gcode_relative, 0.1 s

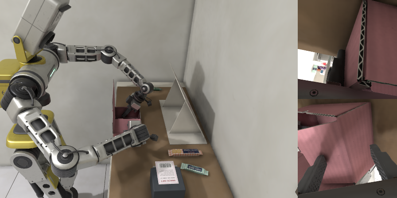R 456 -125 86, -18 75 -64, 0 -65 -76, 72. L 428 111 32, -59 -1 -81, 0 -100 0, 10. Base. Camera 432 -978 808, 10 85 -52, 99 -9 6

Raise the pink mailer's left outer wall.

T1 G91 G1 X0.2 Y0.3 Z0.1 A0.0 B0.0 C0.1 S40.4
T2 G91 G1 X0.0 Y0.0 Z0.0 A0.0 B0.0 C0.0 S8.4
